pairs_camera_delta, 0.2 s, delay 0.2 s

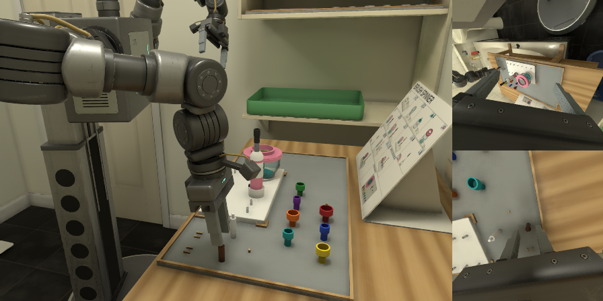R -11 154 648, 16 94 30, -30 34 -89, 33. L -45 -315 1173, -6 96 -28, 54 26 80, 110. Base. Camera 440, -2 -94 -35

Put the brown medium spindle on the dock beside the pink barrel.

R: position x=+1 y=+31 z=+11 | L: position x=+0 y=+0 z=+0 | base forward=+0 left=+0 turn_left=+0.0
